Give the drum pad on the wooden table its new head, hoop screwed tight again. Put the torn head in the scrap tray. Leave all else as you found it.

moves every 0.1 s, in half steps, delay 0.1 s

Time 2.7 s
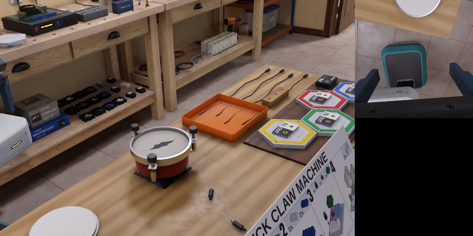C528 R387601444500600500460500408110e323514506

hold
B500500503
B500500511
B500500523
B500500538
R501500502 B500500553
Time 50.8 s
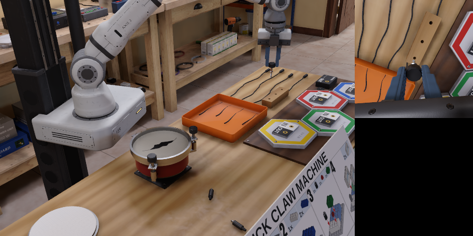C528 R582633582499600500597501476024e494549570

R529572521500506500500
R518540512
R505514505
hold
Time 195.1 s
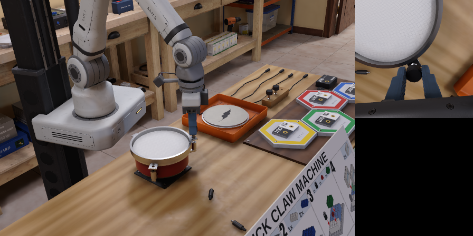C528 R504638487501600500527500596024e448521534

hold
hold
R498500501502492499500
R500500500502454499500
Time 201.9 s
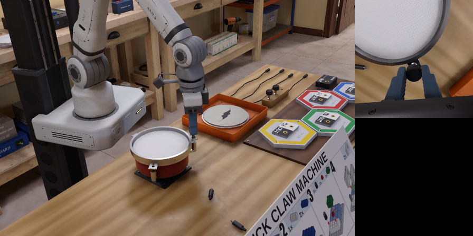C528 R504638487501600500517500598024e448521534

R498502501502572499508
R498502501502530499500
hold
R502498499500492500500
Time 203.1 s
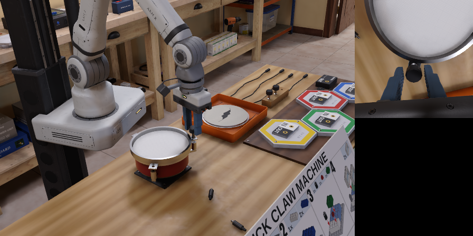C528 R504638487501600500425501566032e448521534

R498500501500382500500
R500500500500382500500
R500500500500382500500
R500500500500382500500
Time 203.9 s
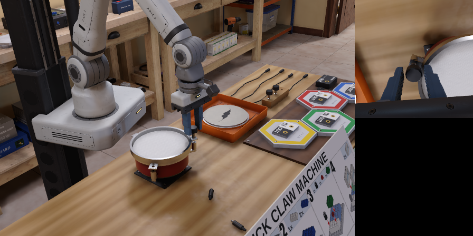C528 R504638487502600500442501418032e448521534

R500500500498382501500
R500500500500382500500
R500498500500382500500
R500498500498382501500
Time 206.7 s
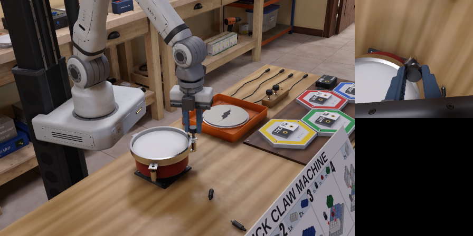C528 R504638487501600500588499452024e448521534

R498498501502618499500
R498498501502618499500
R498498501502618499500
R498498501502618499500
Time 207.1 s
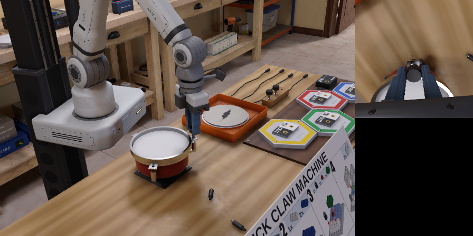C528 R504638487501600499523499403024e448521534

R498498501502618499500
R498498501502618499500
R498498501502618499500
R498498501502618499500
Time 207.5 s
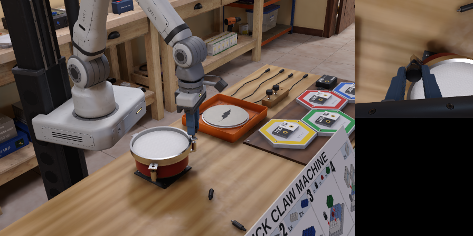C528 R504638487501600499443500418024e448521534

R498498501504618499500
R498498501504618499500
R498498501502618499500
R498498501502618499500
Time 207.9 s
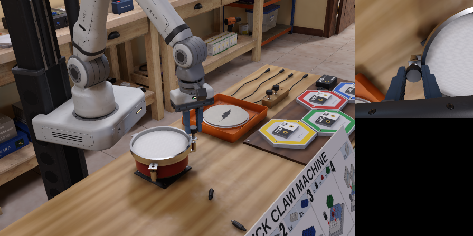C528 R504638487500600500401500487024e448522534

R498498501501618498500
R498498501501618498500
R498498501502618499500
R498498501500618500500
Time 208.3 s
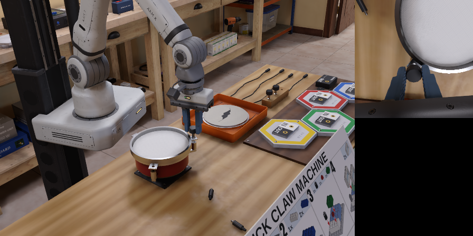C528 R504638487501600500424501565024e448522534

R500498500500618500500
R500498500502618499500
R500498500502618499500
R500498500502616499500
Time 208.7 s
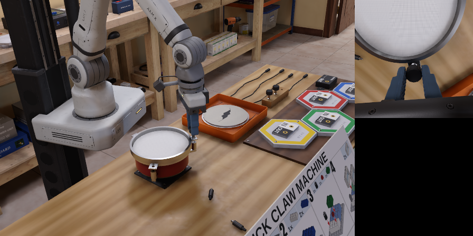C528 R504638487501600500497500600024e448522534

R500498500502610499510
R500498500502572499508
hold
R500498500500504500500
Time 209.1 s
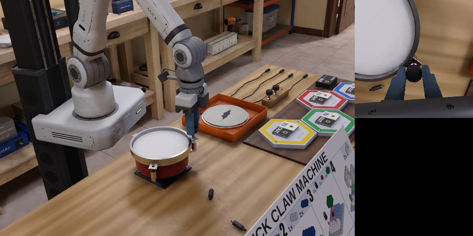C528 R504638487501600500547500588032e448522534

R498500501500492500500
R500500500500454500500
R500500500500412500500
R500500500500390500500
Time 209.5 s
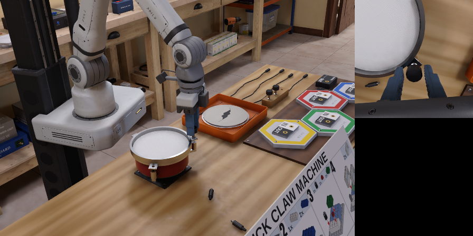C528 R504638487501600500518500598032e448522534

R499500502500386500500
R500500500500384500500
R500500500498384499500
R500500500498384499500
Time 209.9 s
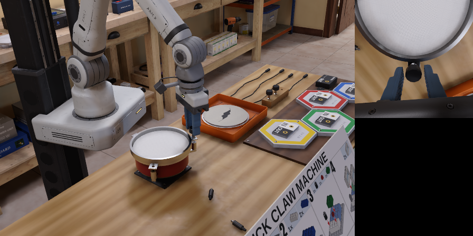C528 R504638487501600500441501581032e448522534

R498498501500384500500
R500498500500384500500
R500500500500384500500
R500500500498384501500
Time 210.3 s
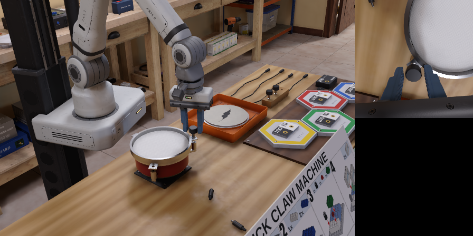C528 R504638487501600500401501512032e448521534

R500500500498384501500
R500500500498384501500
R500500500500384500500
R500500500500384500500
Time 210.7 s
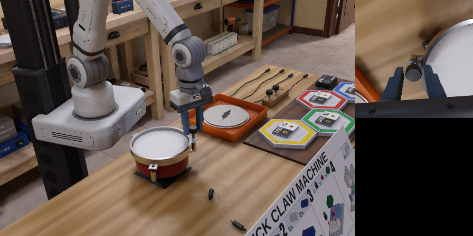C528 R504638487501600500424501435032e448521534

R500500500498384501500
R500500500498384501500
R500498500498384501500
R500500500500384500500
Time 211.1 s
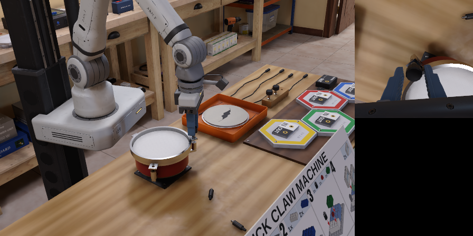C528 R504638487501600500496500400032e448522534

R500500500500384500500
R500500500500384500500
R500498500498384501500
R498498501498384499500
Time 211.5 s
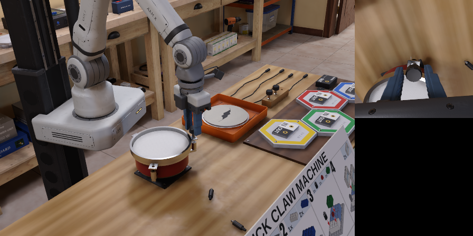C528 R504638487501600500570500429032e448522534

R498500501499384498500
R500500500500384500500
R502500499498384501500
R500500500498384501500
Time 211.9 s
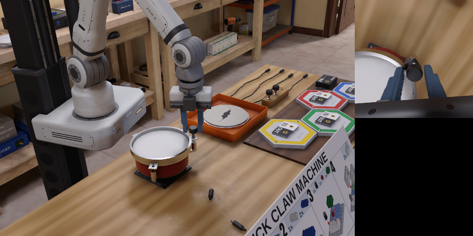C528 R504638487501600500600499503032e448521534

R498500501500392500500
R500500500500430500500
hold
hold
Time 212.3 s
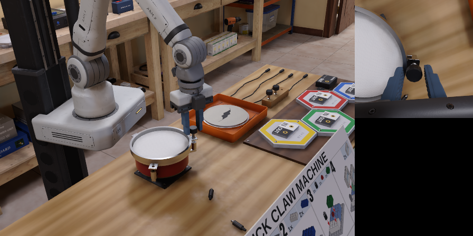C528 R504638487501600500585499552032e448522534

R500500500500500500468
hold
hold
hold
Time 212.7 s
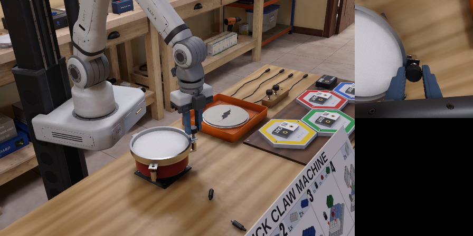C528 R504638487501600500585499552024e448522534

hold
hold
R498498501500546500500
R498498501500592500500
R498498501500614500500
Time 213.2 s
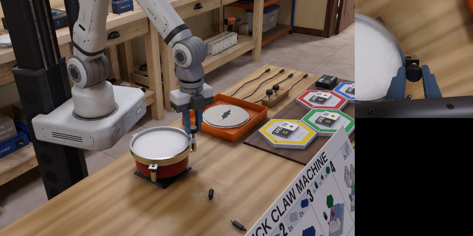C528 R504638487501600500597499524024e448521534

R498498501502616499500
R498498501502616499500
R498498501502616499500
R498498501502616499500
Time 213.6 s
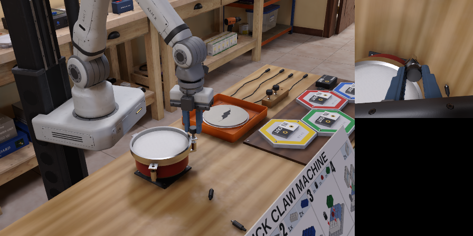C528 R504638487501600500584499446024e448521534

R498498501502616499500
R498498501502616499500
R498498501502616499500
R498498501502616499500
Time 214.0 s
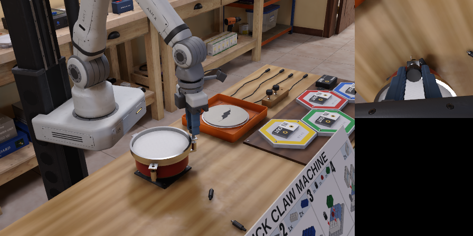C528 R504638487501600500517499402024e448521534

R498498501502616499500
R498498501502616499500
R498498501502616499500
R498498501502616499500
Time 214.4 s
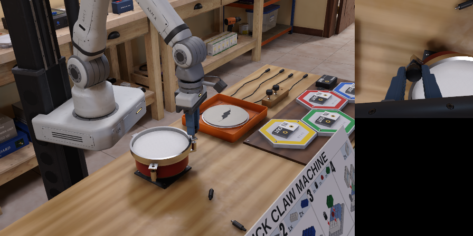C528 R504638487501600499440500420024e448521534

R498498501502616499500
R498498501504616499500
R498498501504616499500
R498498501502616499500
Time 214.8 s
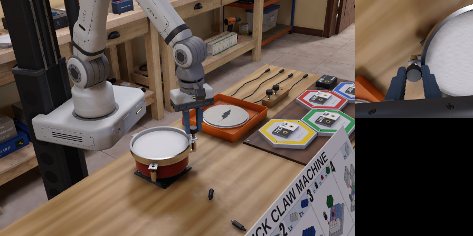C528 R504639487501600500401501490024e448522534

R498498501502616499500
R498498501502616499500
R498498501502616499500
R498498501500616500500
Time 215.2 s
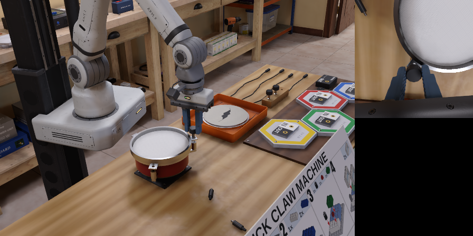C528 R504639487501600500424500565024e448522534

R498498501500618500500
R500498500500618500500
R500498500502618499500
R500498500502618499500
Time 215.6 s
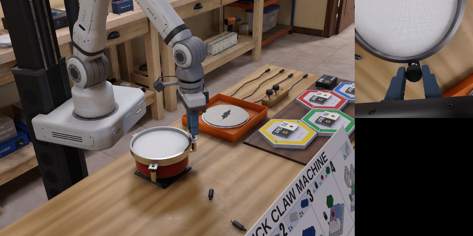C528 R504638487501600500496500600024e448522534

R500498500500612500500
R500498500500574500500
hold
hold
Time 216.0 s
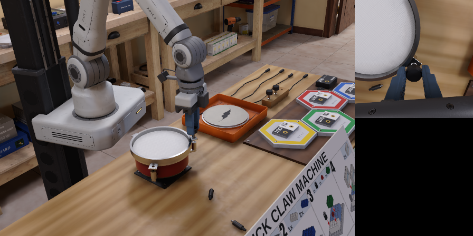C528 R504638487501600500546499589024e448521534

hold
R500500500500502500500
R500500500500502500514
hold
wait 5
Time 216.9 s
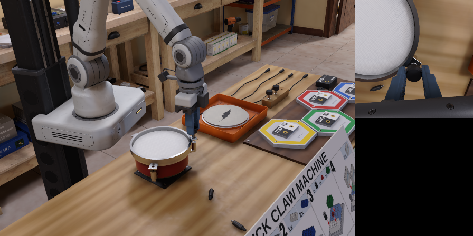C528 R504638487501600500547499588032e448521534

hold
hold
hold
R506476509500480500500
R516454522500460500500
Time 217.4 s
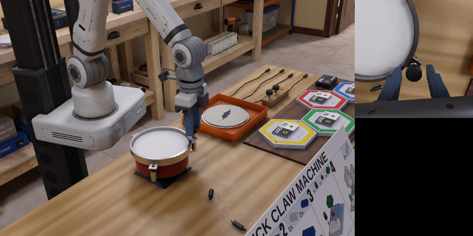C528 R504637488501600500543499590038e448521535

R534456541500448500500
R546478556500446500500
R555494566500444500500
R558498569500444500500
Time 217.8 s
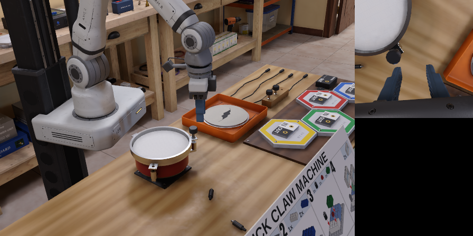C528 R513631498501600500506500600038e448520540

R558500569500444500500
R558500569500446500500
R559500571500446500500
R557498572502444499500
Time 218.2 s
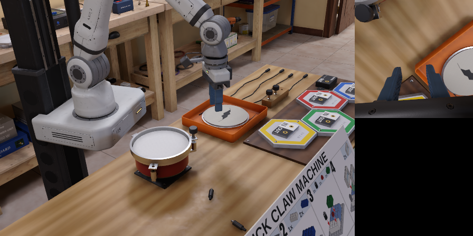C528 R525631513500600500467500594038e454521544

R558500569502444499500
R558500569502446499500
R558500569500446500500
R558500569500446500500
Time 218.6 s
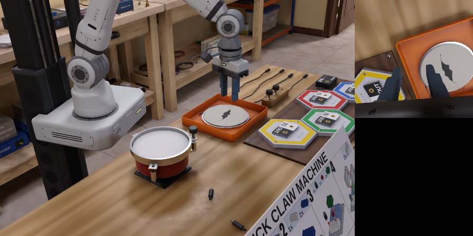C528 R537631527500600500433500574038e461524548

R558500569500444500500
R558500569502444499500
R558500569502446499500
R558498569501446498500
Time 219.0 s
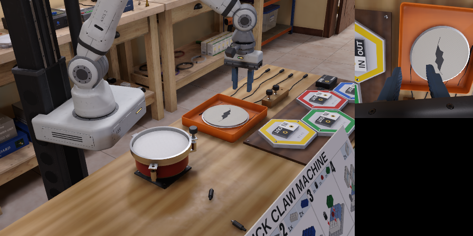C528 R549631541500600500410500543038e469527552

R559498571499446498500
R559500571500444500500
R558500569500444500500
R556502570500446500500
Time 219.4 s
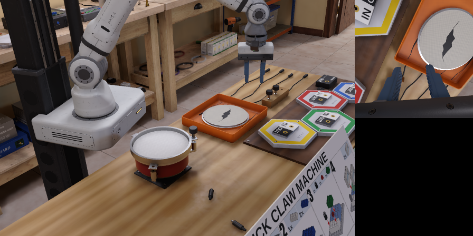C528 R561631556500600500400500504038e477533558

R556502568499446498500
R555510566502446499500
R548530555502444499500
R540550547500446500500
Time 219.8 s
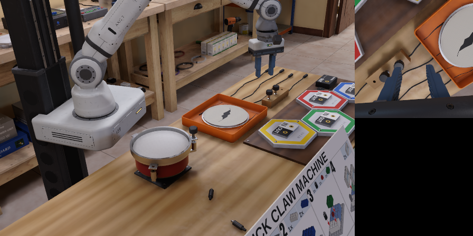C528 R572633569500600500406500465038e486540564

R529564538499448498500
R522562529499454498500
R512540515502472499500
R505514505502490499500
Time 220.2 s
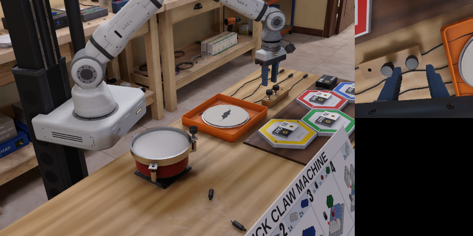C528 R577645575500600500421500438038e493547567

hold
hold
hold
hold
R499518498
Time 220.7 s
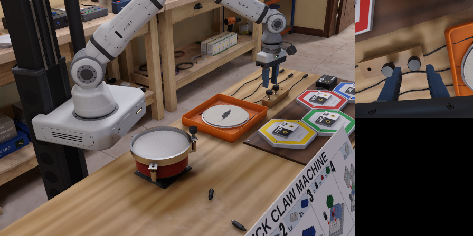C528 R577645575501600501421501438038e493547567

R499536498498500501500
R501542498
R500534500
R500520500
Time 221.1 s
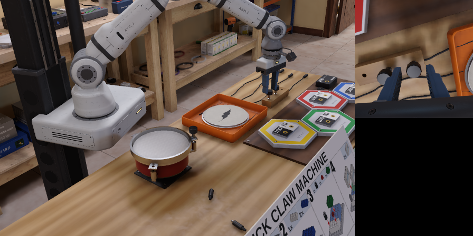C528 R578653575500600500421500438038e496550567

hold
hold
R498498501500500500462
hold
hold
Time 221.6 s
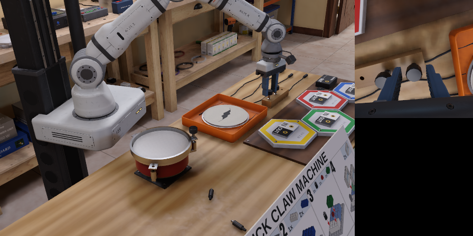C528 R577653575500600500421500438036e496551567

hold
hold
hold
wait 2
R500472500
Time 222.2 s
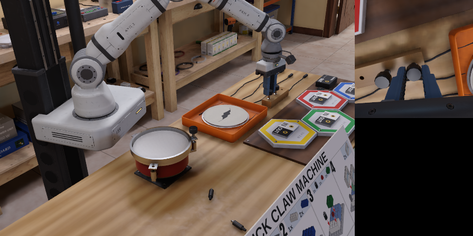C528 R577653575500600500421500438024e496551567

R499444498
R490414486500498500500
R478406473500494500500
R467398461500494500500
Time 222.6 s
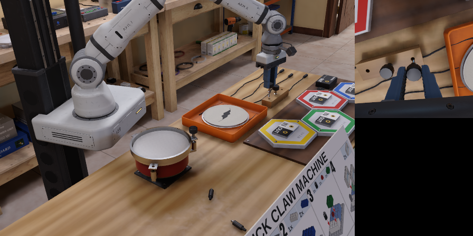C528 R576641573500600500422500437024e490544565

R461402455500494500500
R451422441500494500500
R441446427501492502500
R431472419501492502500
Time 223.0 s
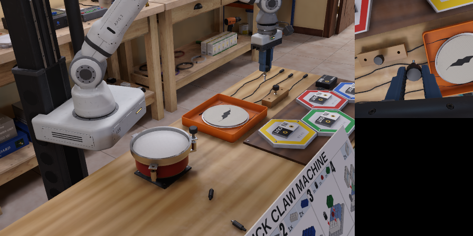C528 R567623562501600500425501434024e477533560

R427490414500494500500
R426500412498494501500
R426500410498494501500
R424500411499494502500
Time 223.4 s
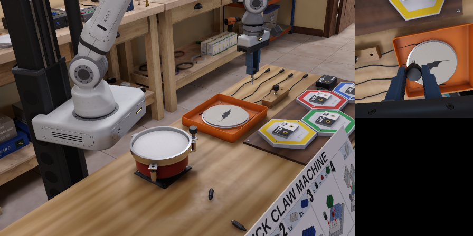C528 R552621545501600500429501430024e465526553

R424498411500494500500
R426498410500494500500
R426500412500494500500
R426500412499494502500
